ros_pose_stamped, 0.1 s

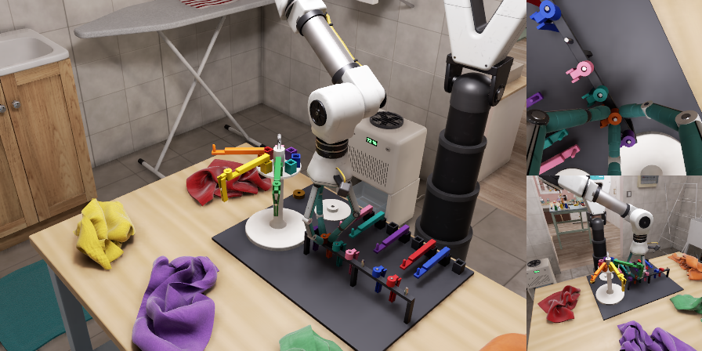R 577 -14 83, 0 0 -100, 44 -90 0, 12, tips 0 -12 198, 12 6 199, -11 6 199. Base. Camera 1308 514 803, -61 -58 -54, -69 72 0
pose: {position: {x: 0.5769, y: -0.0138, z: 0.0834}, orientation: {x: -0.975, y: -0.224, z: 0.001, w: 0.000}}
gripper: {position: 0.0122}
thumb: {thumb_x: 0.0000, thumb_y: -0.0119, thumb_z: 0.1983}
index: {index_x: 0.0116, index_y: 0.0063, index_z: 0.1986}
middle: {middle_x: -0.0106, middle_y: 0.0064, middle_z: 0.1986}
base: {forward: 0.0000, left: 0.0000, turn_left: 0.000}

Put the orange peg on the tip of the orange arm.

pose: {position: {x: 0.5766, y: -0.0141, z: 0.0970}, orientation: {x: -0.975, y: -0.224, z: 0.001, w: 0.000}}
gripper: {position: 0.0000}
thumb: {thumb_x: 0.0000, thumb_y: -0.0098, thumb_z: 0.1976}
index: {index_x: 0.0076, index_y: 0.0042, index_z: 0.1973}
middle: {middle_x: -0.0061, middle_y: 0.0036, middle_z: 0.1970}
base: {forward: -0.0002, left: 0.0000, turn_left: 0.000}
